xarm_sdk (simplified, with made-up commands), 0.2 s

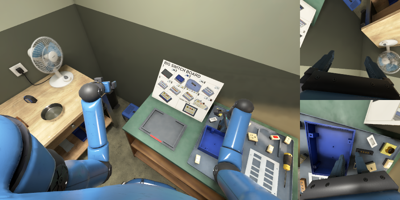R 538 -339 106, 0 0 -100, 100 5 0, 33. L 542 359 320, 75 23 -62, -30 96 0, 94. Base. Camera 102 16 854, 58 13 -80, 21 -98 0
right.set_servo_cartesian([538.0, -339.5, 106.2, 180.0, 0.0, 93.0])
right.set_gripper_position(297)
left.set_servo_cartesian([542.2, 359.3, 319.7, 179.9, 51.6, -162.9])
left.set_gripper_position(850)
base.move(0.0, 0.0, 0.0)

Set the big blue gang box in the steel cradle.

right.set_servo_cartesian([533.4, -360.0, 101.9, 180.0, 0.0, 84.0])
left.set_servo_cartesian([542.1, 359.0, 319.3, 179.9, 51.5, -162.9])
